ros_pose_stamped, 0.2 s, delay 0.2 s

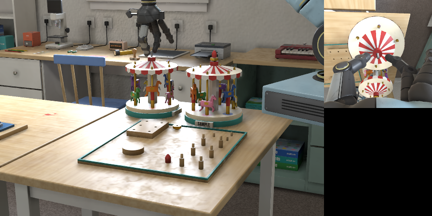R 878 2 264, 1 -5 -100, 31 -95 5, 40, tips 0 -33 176, 30 125 157, 0 30 178, -30 125 157. Base. Camera -646 1410 575, 70 -67 -26, -70 -72 -1
pose: {position: {x: 0.8778, y: 0.0021, z: 0.2643}, orientation: {x: 0.987, y: 0.159, z: 0.002, w: 0.026}}
gripper: {position: 0.0402}
thumb: {thumb_x: 0.0000, thumb_y: -0.0331, thumb_z: 0.1758}
index: {index_x: 0.0303, index_y: 0.1247, index_z: 0.1566}
middle: {middle_x: 0.0000, middle_y: 0.0304, middle_z: 0.1778}
ring: {ring_x: -0.0303, ring_y: 0.1246, ring_z: 0.1568}
base: {forward: 0.0000, left: 0.0000, turn_left: 0.000}

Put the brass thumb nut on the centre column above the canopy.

pose: {position: {x: 0.8780, y: 0.0021, z: 0.2639}, orientation: {x: 0.987, y: 0.158, z: 0.002, w: 0.026}}
gripper: {position: 0.1366}
thumb: {thumb_x: 0.0000, thumb_y: -0.0859, thumb_z: 0.1785}
index: {index_x: 0.0303, index_y: 0.1253, index_z: 0.1563}
middle: {middle_x: 0.0000, middle_y: 0.0842, middle_z: 0.1802}
ring: {ring_x: -0.0303, ring_y: 0.1243, ring_z: 0.1572}
base: {forward: -0.0002, left: 0.0000, turn_left: 0.000}
